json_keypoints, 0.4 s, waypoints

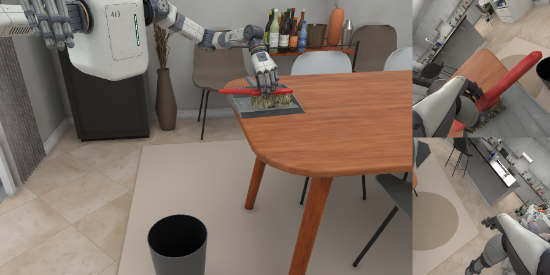R 402 -378 1103, -1 0 -100, 96 -27 -1, 96, tips 15 -12 123, 21 106 124, 4 106 125, -13 107 122, -28 104 102. L 480 296 833, 12 6 -99, -73 68 -5, 30, tips 15 -25 124, 20 -70 125, 4 -70 125, -12 -69 122, -27 -66 109. Camera 1024 -675 1190, -58 68 -44, 77 64 -2
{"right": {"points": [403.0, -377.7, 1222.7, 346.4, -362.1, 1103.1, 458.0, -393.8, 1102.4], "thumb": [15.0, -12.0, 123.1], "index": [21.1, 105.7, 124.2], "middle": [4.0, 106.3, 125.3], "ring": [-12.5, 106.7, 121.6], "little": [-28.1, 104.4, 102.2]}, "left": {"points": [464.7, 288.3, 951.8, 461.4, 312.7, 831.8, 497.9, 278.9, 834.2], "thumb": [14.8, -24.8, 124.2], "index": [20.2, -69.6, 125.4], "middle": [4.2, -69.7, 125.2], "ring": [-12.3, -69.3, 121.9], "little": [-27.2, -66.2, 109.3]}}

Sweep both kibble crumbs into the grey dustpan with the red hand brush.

{"right": {"points": [403.0, -377.7, 1222.6, 346.4, -362.1, 1102.9, 458.0, -393.8, 1102.2]}, "left": {"points": [458.8, 294.1, 980.3, 460.7, 313.7, 860.6, 486.5, 289.8, 862.3], "thumb": [15.3, -58.7, 111.3], "index": [20.7, -48.4, 119.1], "middle": [4.7, -60.0, 121.9], "ring": [-12.4, -63.3, 119.9], "little": [-27.1, -66.1, 109.3]}}
